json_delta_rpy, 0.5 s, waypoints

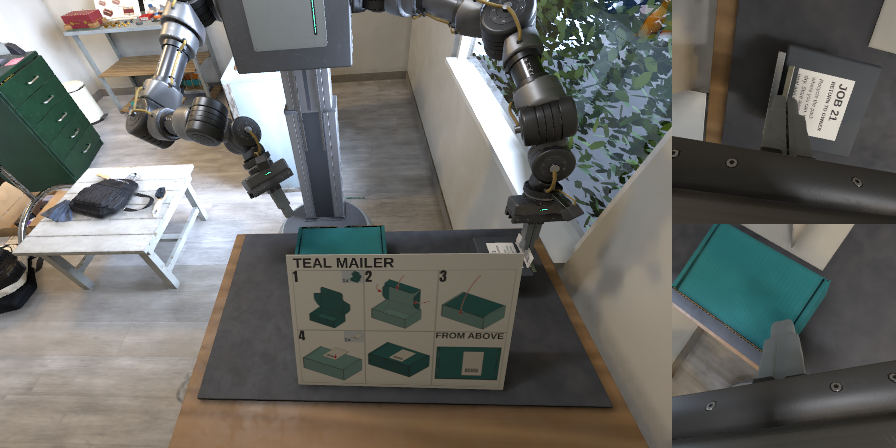R 573 3 187, 44 43 -79, 70 -72 0, 0. L 647 572 128, 26 5 -96, -2 -100 -6, 0. Base. Camera 1108 172 731, -67 -7 -74, -2 100 -7

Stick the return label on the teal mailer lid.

{"right": {"position": {"x": 0.4, "y": 0.5, "z": -0.2}, "grip": 0.03}, "left": {"position": {"x": -0.5, "y": -11.2, "z": 17.1}, "rotation": {"roll": -0.3, "pitch": 0.1, "yaw": -0.1}}}
